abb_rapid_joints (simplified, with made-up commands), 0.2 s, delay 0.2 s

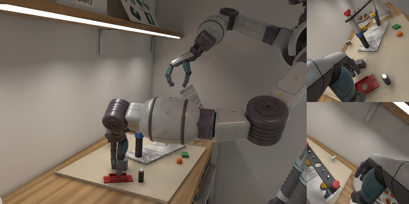R joints 125 29 -114 121 62 -71 99, 617 16 1142, 0 0 -100, 100 -1 0, 44, tips 21 26 153, 34 90 155, 9 90 155. L joints 48 52 -27 64 91 -74 -70, 709 537 882, 1 1 -100, -50 87 0, 59, tips 21 -18 153, 34 -97 154, 9 -97 154. Torso joints 545. Base. Camera 303 1468 1327, 28 -94 -19, -95 -30 5
T_ROB_R: MoveAbsJ [124.8,29.2,-113.8,120.6,61.7,-71.5,99.3], v10, fine, tool0;
T_ROB_R: g_MoveTo 43.7;
T_ROB_R: Set_thumb [21.2,26.1,152.8];
T_ROB_R: Set_index [34.0,90.0,154.5];
T_ROB_R: Set_middle [9.0,90.4,154.7];
T_ROB_L: MoveAbsJ [48.3,52.1,-27.3,64.4,91.0,-74.3,-70.1], v10, fine, tool0;
T_ROB_L: g_MoveTo 58.6;
T_ROB_L: Set_thumb [21.2,-18.4,153.0];
T_ROB_L: Set_index [33.7,-97.3,154.4];
T_ROB_L: Set_middle [9.1,-97.5,154.4];
Set_torso [544.6];
Set_base [0.0,0.0,0.0];

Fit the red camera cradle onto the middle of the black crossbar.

T_ROB_R: g_MoveTo 44.1;
T_ROB_R: Set_thumb [21.5,26.2,152.8];
T_ROB_R: Set_index [34.1,90.1,154.5];
T_ROB_R: Set_middle [9.0,90.6,154.8];
T_ROB_L: MoveAbsJ [47.5,50.7,-27.5,62.4,90.4,-73.0,-72.0], v80, fine, tool0;
T_ROB_L: g_MoveTo 49.9;
T_ROB_L: Set_thumb [21.2,-24.4,153.0];
T_ROB_L: Set_index [33.7,-92.3,154.4];
T_ROB_L: Set_middle [9.1,-92.5,154.4];
Set_base [-0.1,0.0,0.0];
